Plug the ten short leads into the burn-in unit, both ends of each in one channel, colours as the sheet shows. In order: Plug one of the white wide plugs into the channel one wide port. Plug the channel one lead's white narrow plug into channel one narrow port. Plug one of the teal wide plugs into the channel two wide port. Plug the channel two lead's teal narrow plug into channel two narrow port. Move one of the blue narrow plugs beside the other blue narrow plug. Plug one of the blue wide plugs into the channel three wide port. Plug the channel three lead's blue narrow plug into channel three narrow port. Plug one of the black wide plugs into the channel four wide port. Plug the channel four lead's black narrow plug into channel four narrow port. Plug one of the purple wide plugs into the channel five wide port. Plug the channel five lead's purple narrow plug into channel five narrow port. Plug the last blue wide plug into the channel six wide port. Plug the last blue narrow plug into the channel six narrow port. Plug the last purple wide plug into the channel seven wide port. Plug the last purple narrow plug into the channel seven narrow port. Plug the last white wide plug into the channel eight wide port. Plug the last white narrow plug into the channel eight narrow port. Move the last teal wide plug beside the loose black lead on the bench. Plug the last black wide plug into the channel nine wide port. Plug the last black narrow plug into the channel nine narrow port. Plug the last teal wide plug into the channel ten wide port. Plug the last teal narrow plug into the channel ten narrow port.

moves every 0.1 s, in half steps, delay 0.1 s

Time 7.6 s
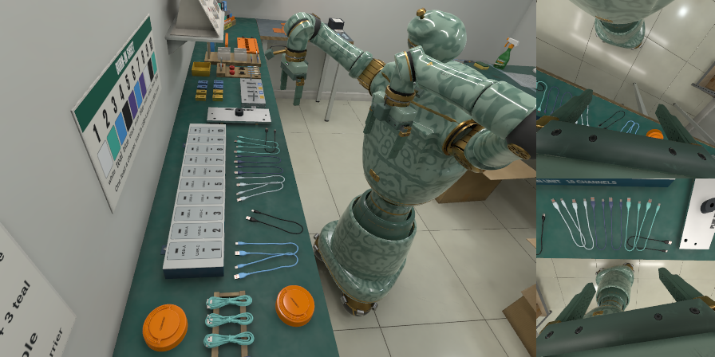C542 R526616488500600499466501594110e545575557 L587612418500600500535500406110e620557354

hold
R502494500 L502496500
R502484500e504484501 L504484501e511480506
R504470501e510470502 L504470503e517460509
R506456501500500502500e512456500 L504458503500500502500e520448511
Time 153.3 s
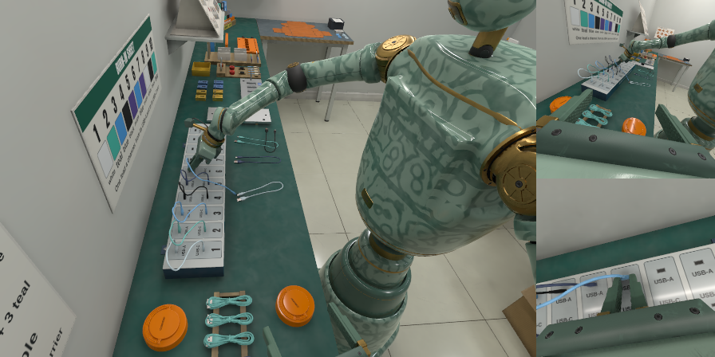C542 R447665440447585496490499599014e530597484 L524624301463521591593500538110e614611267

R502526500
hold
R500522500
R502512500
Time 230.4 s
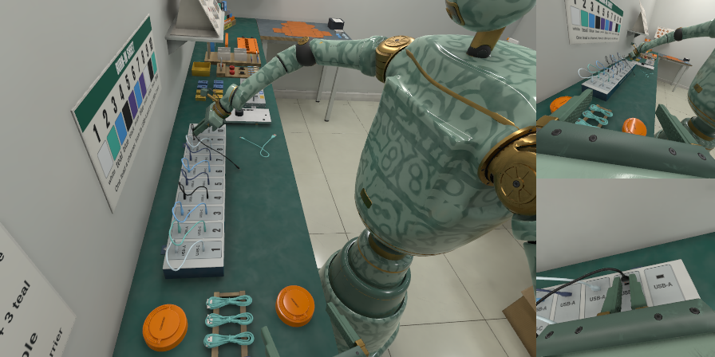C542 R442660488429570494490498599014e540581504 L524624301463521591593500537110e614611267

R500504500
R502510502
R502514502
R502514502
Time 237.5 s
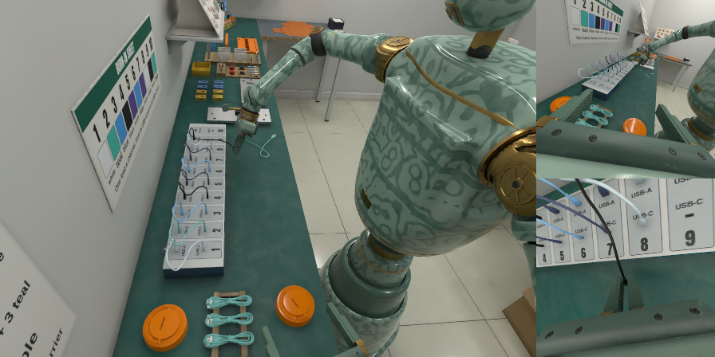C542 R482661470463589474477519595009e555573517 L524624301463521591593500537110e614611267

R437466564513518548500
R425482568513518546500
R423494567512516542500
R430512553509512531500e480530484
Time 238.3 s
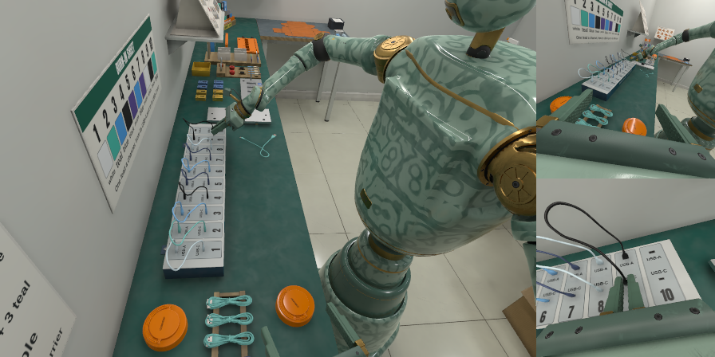C542 R458659489424564494490498599009e554581515 L524624301463521591593500538110e614611267

R500506502e500508498
Re500502500
hold
hold
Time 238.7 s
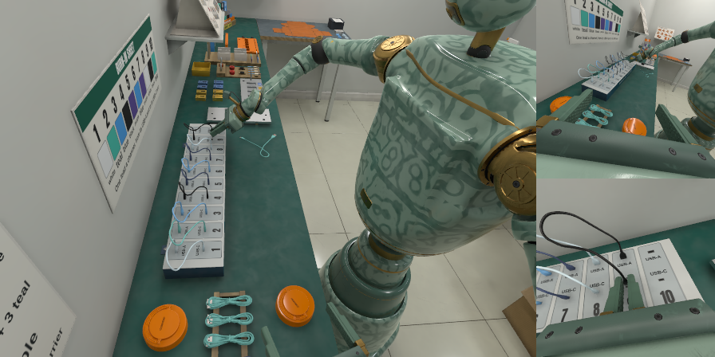C542 R458660490423564494490497599009e554581514 L524624301463521591593500537110e614611267

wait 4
R500498500
hold
hold
R498506498
R498512498500502502500
R500514498
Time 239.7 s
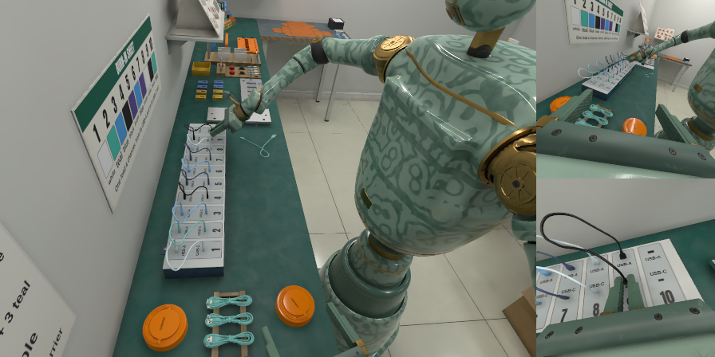C542 R458661490423564494490497599009e553583514 L524624301463521591593500537110e614611267

R500514500
R500512502
R500512502
R500512500500500500500
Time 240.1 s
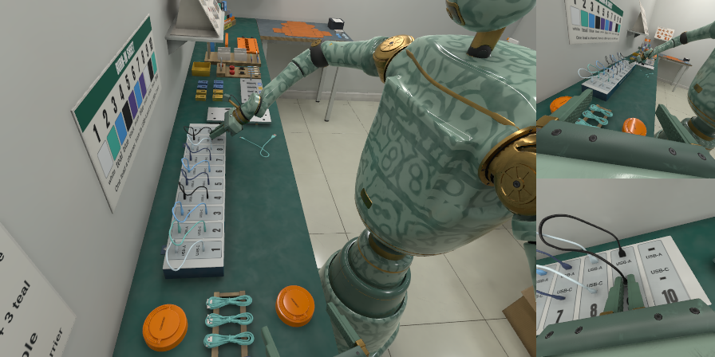C542 R458663490422563495491497600009e553584513 L524624301463521591593500537110e614611267

R500512500
hold
hold
R500514500
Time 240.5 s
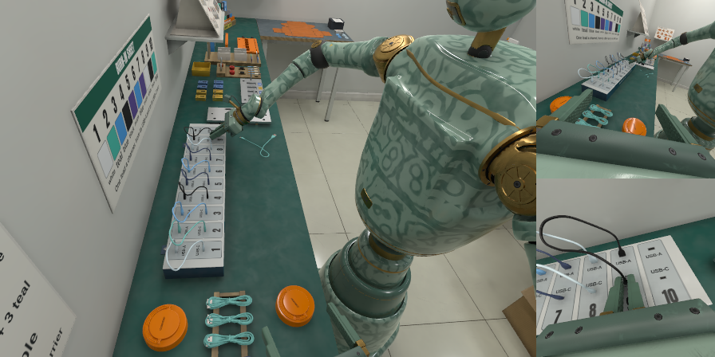C542 R458663490422562495491497600009e553585513 L524624300463521591593500537110e614611267

R500518500
R500522500
R500522500
R500522500
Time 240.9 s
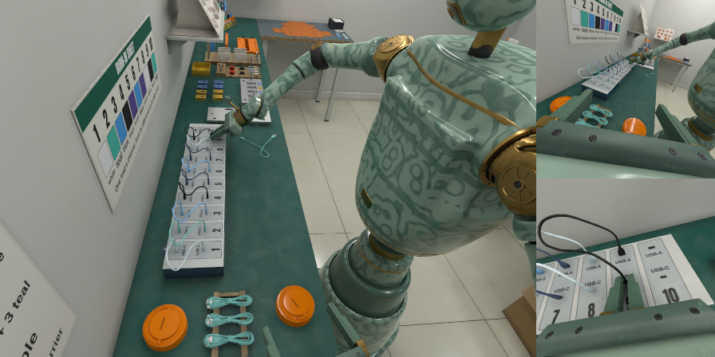C542 R458664490422562495491497600009e553586513 L524624300463521591593500537110e614611267

R500520500
R500512500
R500502500
R500500500
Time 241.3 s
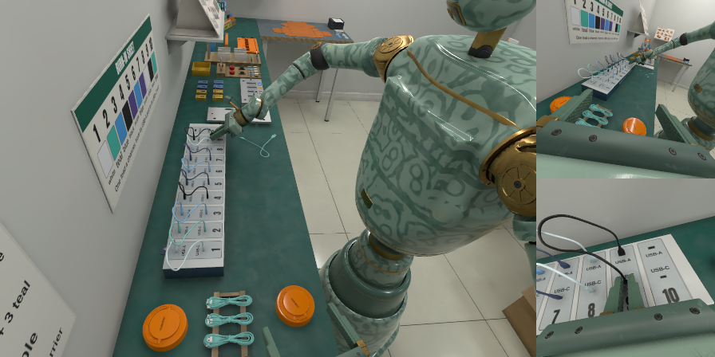C542 R458664490422562495491497600009e553586513 L524624301463521591593500538110e614611267

hold
hold
R500500500500500500514
hold
hold
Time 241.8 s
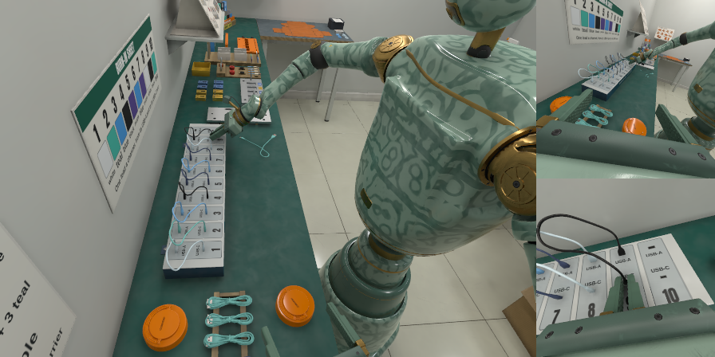C542 R458664490423563495491497600023e553585513 L524624301463521591593500538110e614611267

hold
R511492502
R526482504502500498500
R550468513511498493500
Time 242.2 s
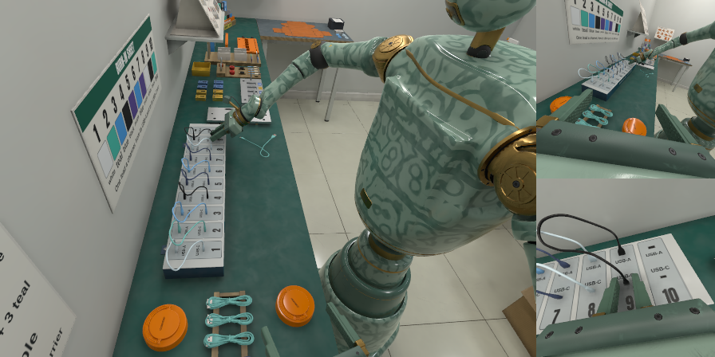C542 R459663490423563495491497600023e555584514 L524624301463521591593500537110e614611267

R576456526524496486500
R592458536534492476500
R596468542541490466500
R590484543548486458500
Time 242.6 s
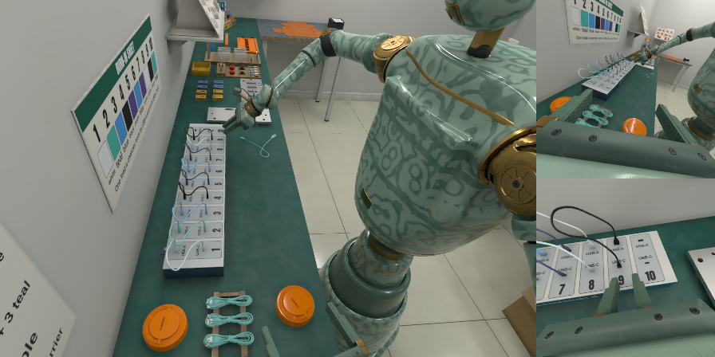C542 R472656494429571503487484598023e562575520 L524624301463521591593500537110e614611267

R583496541551482452500
R576504536549480446500
R567510532546480442500
R560514529544478441500
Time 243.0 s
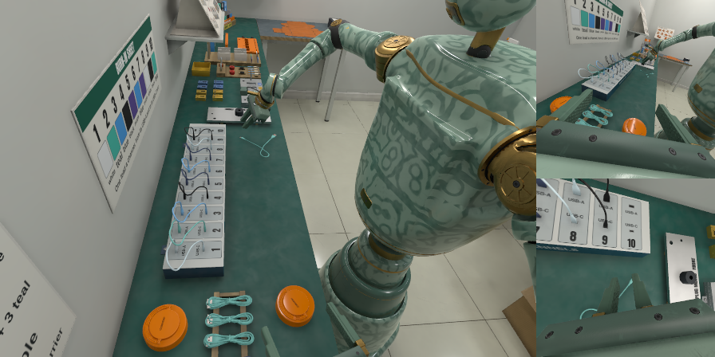C542 R490654502455586523467460585023e567570522 L524624301463521591593500538110e614611267

R558516528540478440500
R555518526537478436500
R552520523534478435500e442514472
R552524523530478432500e439520467
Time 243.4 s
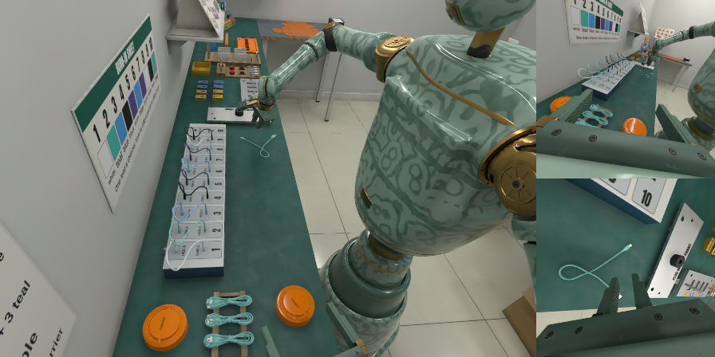C542 R504658508493589545433462564023e557573518 L524624301463521591593500537110e614611267

R551528525525480431500
R550538523520484436500
R542546521515488447500
R531544518510492465500
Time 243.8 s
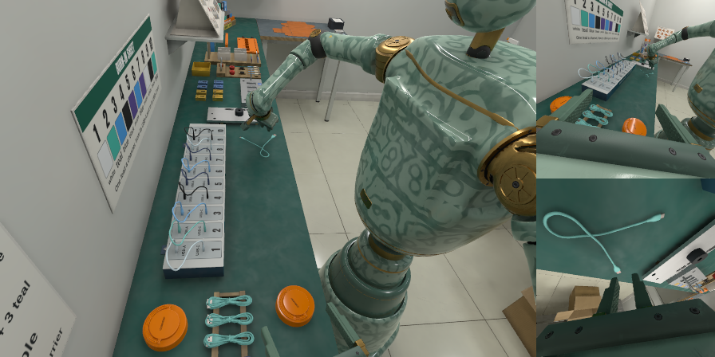C542 R514664513525576560414490549023e547579511 L524624301463521591593500538110e614611267

R519536512504496483500
R508524506503498493500
hold
R500502500
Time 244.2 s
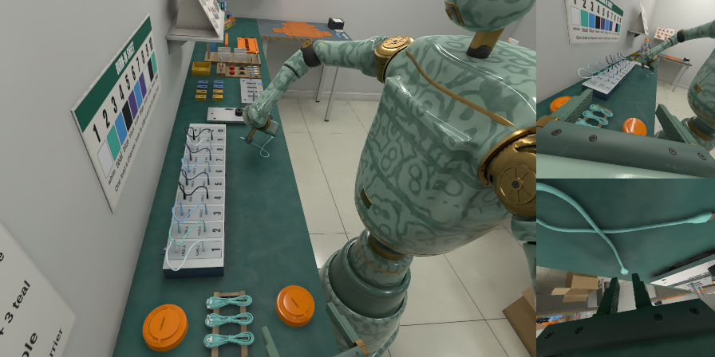C542 R517671515533570563412500547023e544583508 L524624301463521591593500538110e614611267

hold
hold
hold
R506506507498500500500
R511516514
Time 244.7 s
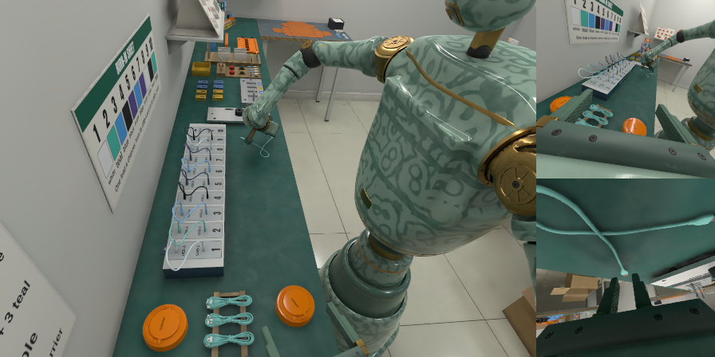C542 R518671516533571563412499547023e545583508 L524624301463521591593500538110e614611267

R514522517
R512522518500502500500
R509518514
R504512507
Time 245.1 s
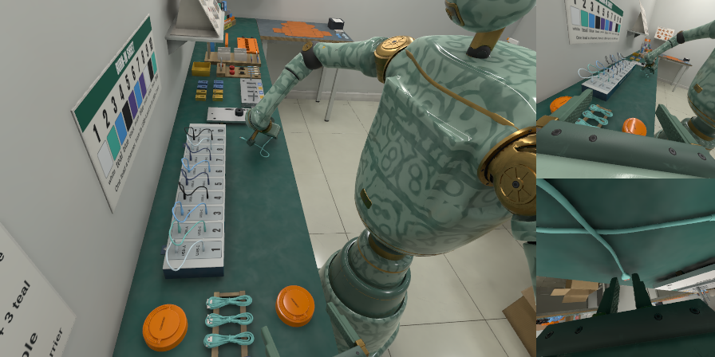C542 R520676519533571562412500547023e546585508 L524624301463521591593500538110e614611267

R503506503
hold
hold
hold
R500502502500500500477
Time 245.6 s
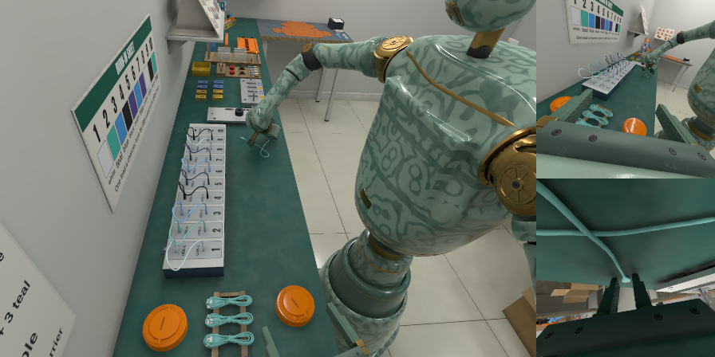C542 R520676520533571562412500547023e546585508 L524624301463521591593500538110e614611267

hold
R498502502
hold
hold
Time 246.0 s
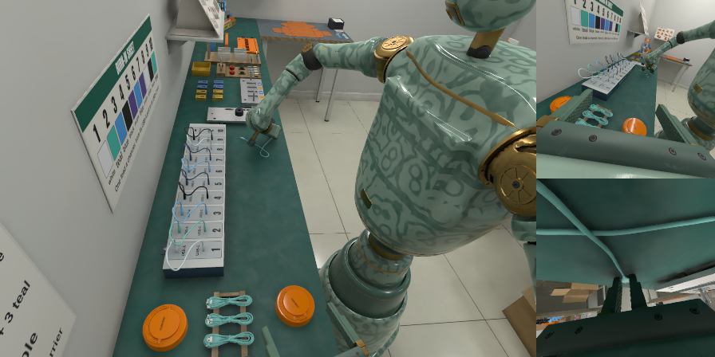C542 R520676520534571562412500547014e546585508 L524624301463521591593500537110e614611267

hold
R496482501498498500500
R490462500495496503500
R469440499485490507500
R448426497474482512500
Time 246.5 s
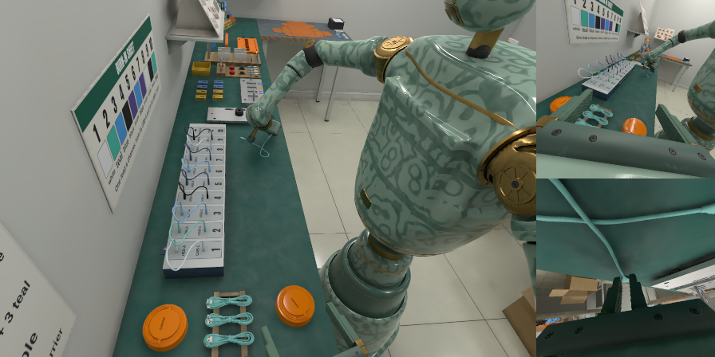C542 R519672520531573561411500545014e547583510 L524624301463521591593500537110e614611267

R432424489465474518500
R425430478462470521500
R428432465460468523500
R434430453460468523500
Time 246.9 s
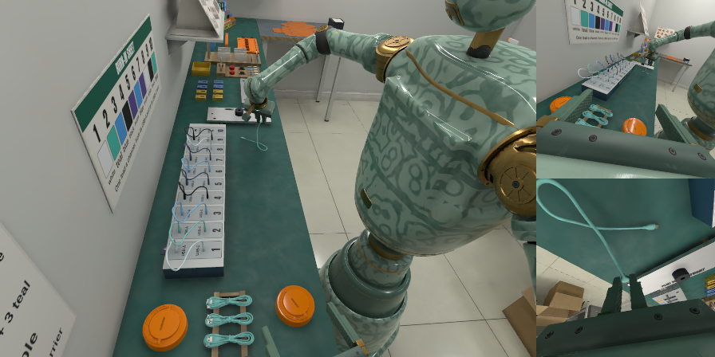C542 R505657516511589544404498528014e555574517 L524624301463521591593500537110e614611267

R444428445463466525500
R452424441463466527500
R464418442463466529500
R477412444463466529500
